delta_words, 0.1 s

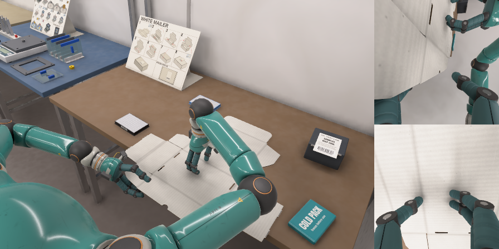R 56 705 702, 3 100 4, -62 6 -78, 51, tips 0 -36 145, 12 33 147, -12 33 147. L -132 704 600, 89 32 -33, 30 -95 -12, 60, tips 0 39 146, 12 -38 146, -12 -38 146. Base. Camera 1577, 1 60 80, 100 -1 0

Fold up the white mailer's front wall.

R right 1 down 11 tipright 1 open 8t500500500i500507502m500508502 L right 11 up 27 away 7 tipaway 1 ccw 5 tipleft 2 close 1t500500500i500500500m500500500
